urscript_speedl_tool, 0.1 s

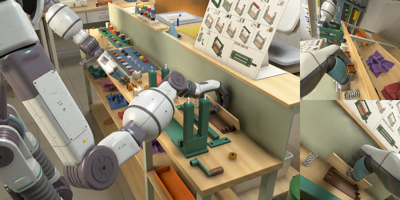R 257 610 1076, 50 87 6, 79 -48 39, 1, tips 23 47 153, 32 69 154, 6 68 154. L -170 653 1480, 59 76 26, -45 4 89, 27, tips 22 -35 153, 30 -83 154, 6 -83 155. Base. Camera 672, -2 47 88, 100 4 0

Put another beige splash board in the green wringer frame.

speedl(in_tool([-0.003, 0.013, -0.023, 0.00, 0.00, 0.00]), a=5) # right
rq_move(255) # right
set_thumb([0.000, 0.000, 0.000]) # right
set_index([0.000, 0.000, 0.000]) # right
set_middle([0.000, 0.000, 0.000]) # right
speedl(in_tool([0.000, 0.000, 0.000, 0.00, 0.00, 0.00]), a=5) # left
rq_move(228) # left
set_thumb([0.000, 0.000, 0.000]) # left
set_index([0.000, 0.000, 0.000]) # left
set_middle([0.000, 0.000, 0.000]) # left
set_base([0.000, 0.000, 0.00])
